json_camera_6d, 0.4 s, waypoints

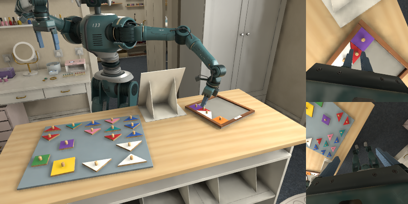R -510 -274 1057, 4 89 45, -86 -20 47, 110. L 285 9 1209, -23 80 56, 50 -40 77, 23. Base. Camera 613, -4 -89 -45
{"right": {"position": [-0.510, -0.274, 1.057], "rotation": [-0.507, 0.401, -0.763, -0.861, -0.199, 0.467], "gripper": 0.110}, "left": {"position": [0.285, 0.009, 1.209], "rotation": [-0.838, -0.453, 0.304, 0.497, -0.402, 0.769], "gripper": 0.023}, "base": [0.000, 0.000, 0.000]}

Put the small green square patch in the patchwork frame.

{"right": {"position": [-0.510, -0.274, 1.057], "rotation": [-0.507, 0.401, -0.763, -0.861, -0.198, 0.468], "gripper": 0.110}, "left": {"position": [0.191, 0.020, 1.092], "rotation": [-0.904, -0.417, 0.091, 0.285, -0.432, 0.856], "gripper": 0.023}, "base": [0.000, 0.000, 0.000]}
